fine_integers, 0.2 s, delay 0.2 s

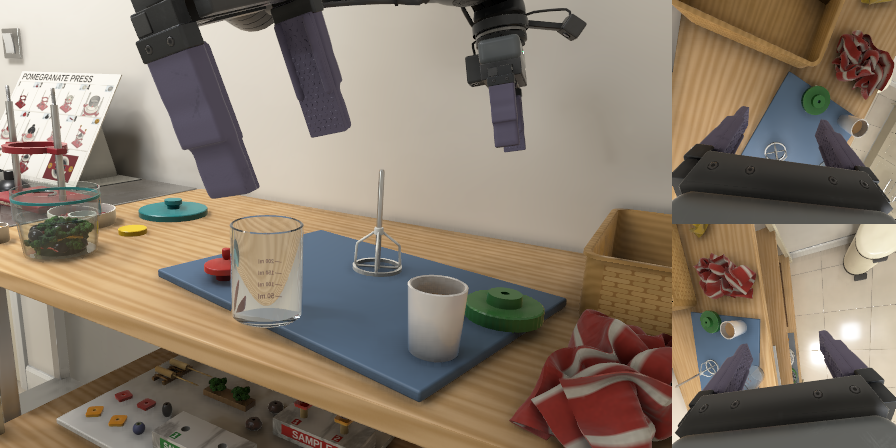R 427 -133 238, 22 25 -94, 10 -97 -23, 94. L 409 353 202, 23 -11 -97, 20 -97 16, 94. Base. Camera 640 -392 275, -54 80 -25, 83 56 3
42708,-13313,23813,-28737,-1025,-3428,9400,40912,35262,20164,29650,3272,3337,9400,0,0,0

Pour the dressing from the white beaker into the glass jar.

42459,-13350,23723,-28734,-1013,-3409,9400,40656,35236,20064,29659,3280,3316,9400,-4483,-189,-1176
